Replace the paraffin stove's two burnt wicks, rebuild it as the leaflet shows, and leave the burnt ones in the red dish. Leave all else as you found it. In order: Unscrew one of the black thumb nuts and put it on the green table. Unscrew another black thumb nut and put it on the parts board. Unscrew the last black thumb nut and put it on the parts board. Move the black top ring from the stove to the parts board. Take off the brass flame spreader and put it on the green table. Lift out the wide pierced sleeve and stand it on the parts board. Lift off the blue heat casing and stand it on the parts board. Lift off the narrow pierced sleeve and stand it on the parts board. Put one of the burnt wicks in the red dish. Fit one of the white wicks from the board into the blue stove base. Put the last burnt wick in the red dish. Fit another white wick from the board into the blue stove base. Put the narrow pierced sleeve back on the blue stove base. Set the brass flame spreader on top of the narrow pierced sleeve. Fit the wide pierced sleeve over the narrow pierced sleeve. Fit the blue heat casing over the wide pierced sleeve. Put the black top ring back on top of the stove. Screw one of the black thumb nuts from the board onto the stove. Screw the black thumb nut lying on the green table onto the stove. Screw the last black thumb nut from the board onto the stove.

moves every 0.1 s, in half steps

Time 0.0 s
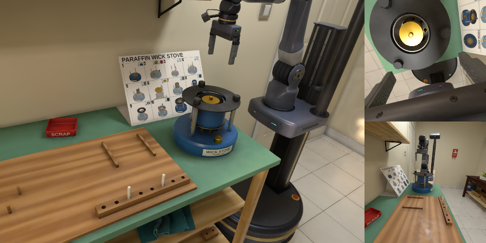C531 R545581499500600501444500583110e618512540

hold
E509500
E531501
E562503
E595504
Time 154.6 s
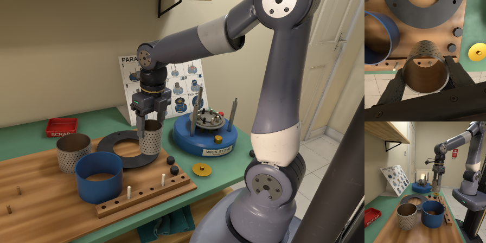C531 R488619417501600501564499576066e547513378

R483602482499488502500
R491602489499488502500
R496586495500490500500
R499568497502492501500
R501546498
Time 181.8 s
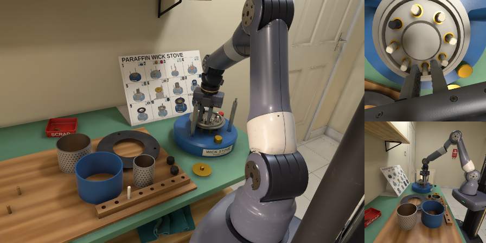C531 R537639477500600500597500475020e553525414

R500460500500506500500
R501456503500528500500
R501460506500548500500
R501462513500556500500
R501466520500560500500
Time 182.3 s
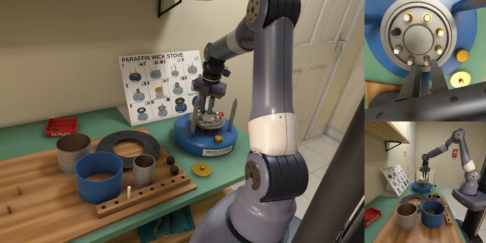C531 R537628479500600500584500447020e554523410

R502476523500560500500
R500484522500560500500
R500490519500560500500
R501492517500560500500
R502492518500560500500
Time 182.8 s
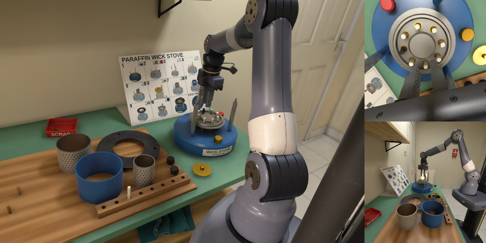C531 R537624485501600500541500409020e554524413

R502494518502562501500
R501496520502562501500
R500494522500560500500
R502494523500560500500
R502496523500560500500
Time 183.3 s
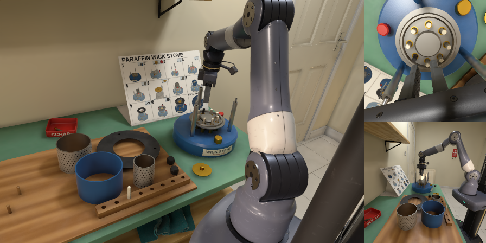C531 R537622491501600500484500401020e554526416

R502498523500560500500
R500498522500554500500
R501500517500540500500
R501498513502526501500
R501498506502512501500
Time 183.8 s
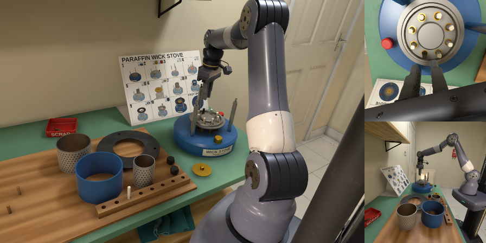C531 R537622496500600500444500417020e553529420

R500498500500504500500
hold
hold
R501516498
R501532498
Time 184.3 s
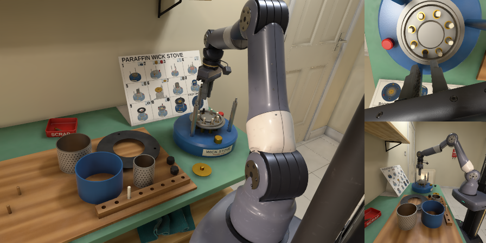C531 R537623497500600500442500419020e553530421

R501542498
R501542498
R501540498
R501534498
R501530498
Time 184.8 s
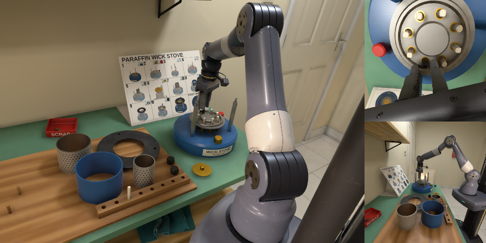C531 R537634497500600500442500418020e552533425

R501526498
R501514498
hold
hold
R500498500500500500495
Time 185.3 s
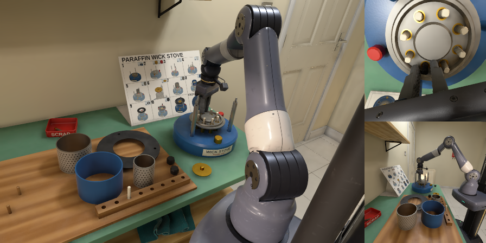C531 R537638496500600500442500418019e552534426

hold
R501500498500500500495
hold
R501498498500500500497
hold
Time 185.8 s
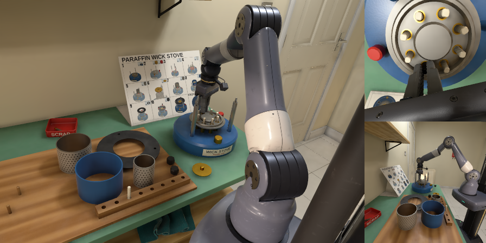C531 R537638497500600500442500418009e552534426

hold
hold
R499480497
R499458497
R501440498
R501434498500498500500
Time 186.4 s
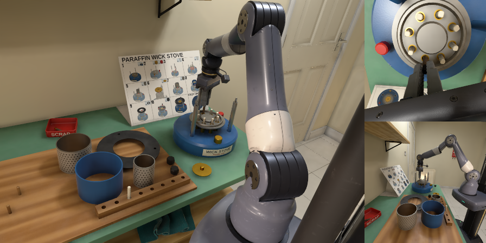C531 R537628497500600500442500418009e553532423

R500426500500490500500
R498424496500480500500
R490422493500462500500
R479422491500446500500
R466436487503442499500
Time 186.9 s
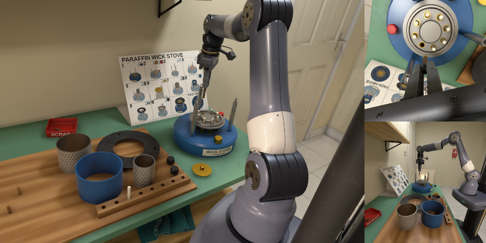C531 R534608495500600501473501404009e553527416

R456450483504442498500
R450468481509442494500
R447480482513442492500
R441492478514442490500
R433500478515442491500
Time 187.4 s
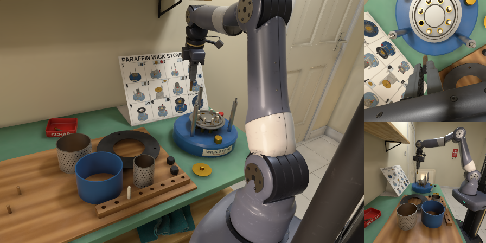C531 R518602490505599512528510405009e548523408

R426510475515444491500
R418514472515444491500
R416518471515444491500
R413520472515444491500
R413518472515444491500
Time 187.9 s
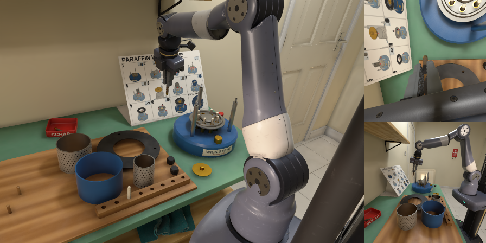C531 R495606483502596529575517436009e541521402

R412520470515442491500
R412520470514444493500
R412520470514444493500
R410518469515442491500
R413518472515444491500
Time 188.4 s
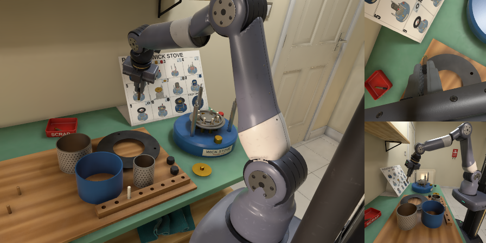C531 R470612475491591541598515488009e532523398

R413522472515442491500
R416524475515442491500
R417526481517442492500
R421528486516444494500
R420532490513444494500
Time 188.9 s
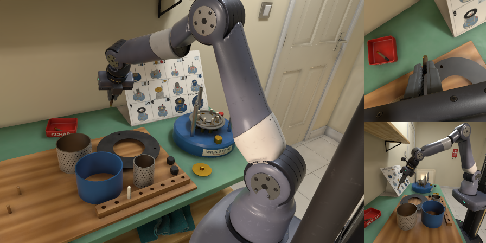C531 R446620469475586545590504543009e522528398

R421536493514444497500
R415542499512448503500
R411548504511450509500
R416556511509450511500
R426552518509456511500
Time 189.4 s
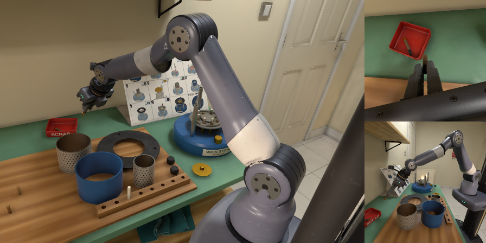C531 R423633470451580536559500581009e511540406

R445542519508466510500
R467526514504478508500
R486512507501488506500
hold
hold
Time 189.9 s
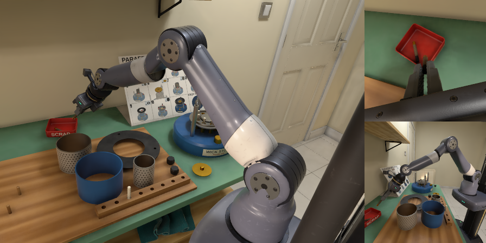C531 R416639473443576530547500588009e506549411

R503498499500500500500
hold
R499500502
R486504507
R470508516
R456512524
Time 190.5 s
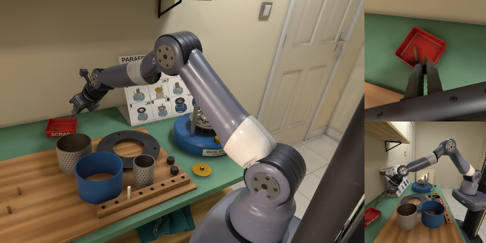C531 R411641475443577530547500588009e504552413

R447516530
R448526528
R459534523
R470540516
R482542510
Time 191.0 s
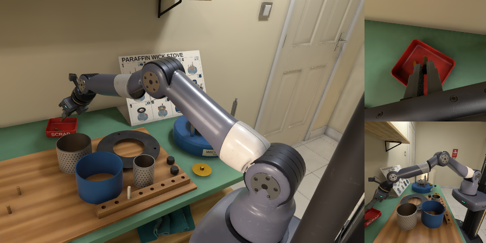C531 R399650482443577530547500588009e496571417

R492536504
R499524502
R502512501
R503506499500500500513
hold
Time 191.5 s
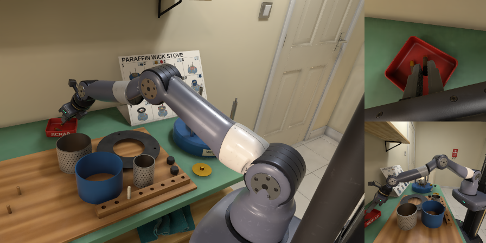C531 R398655482443577530547500588016e494576418

hold
hold
hold
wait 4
R504496501
hold
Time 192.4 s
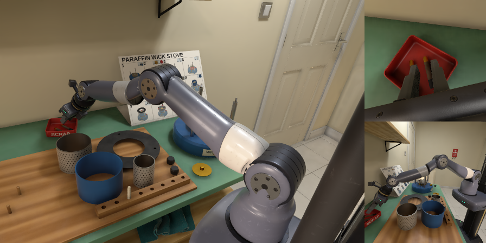C531 R398655482443577530547500588022e494576418

hold
hold
R508482496
R517462492
R530448487500504500500
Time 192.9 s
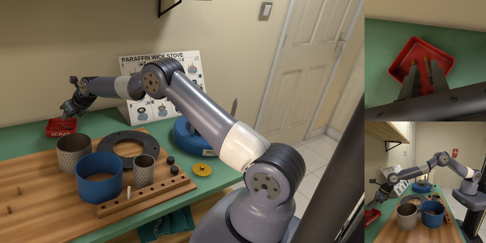C531 R401650481443576530547500588022e496572417

R546446478500510500500
R559446465500516500500
R570450455500520500514
R574458446498522499500
R574468439495522497500
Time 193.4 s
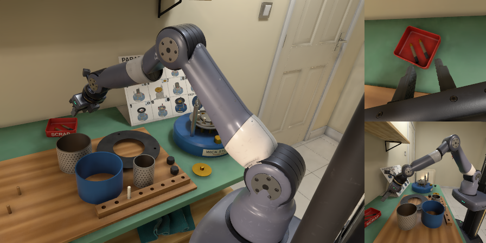C531 R418637469449577539561501579036e505547408

R570478434488524492500
R568486430482526488500
R567492424479526488500
R566494419479524488500
R565498416479524488500
